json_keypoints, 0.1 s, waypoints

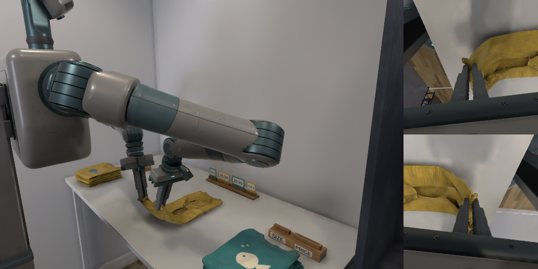R 356 -79 109, -8 35 -93, -100 0 8, 8. L 345 31 107, -8 -35 -93, 100 0 -9, 8. Base. Camera -114 -859 582, 64 73 -22, 75 -66 -2
{"right": {"points": [365.4, -121.1, 220.4, 370.3, -78.6, 107.4, 342.1, -78.7, 109.7]}, "left": {"points": [355.3, 73.4, 218.7, 359.3, 31.0, 105.7, 331.5, 31.0, 108.2]}, "base": [0.0, 0.0, 0.000]}

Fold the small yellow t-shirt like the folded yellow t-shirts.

{"right": {"points": [386.2, -121.0, 238.1, 387.7, -78.2, 125.3, 361.6, -78.3, 127.9]}, "left": {"points": [375.1, 74.1, 236.9, 378.2, 31.6, 123.9, 351.3, 31.6, 126.4]}, "base": [0.2, 0.1, 0.000]}
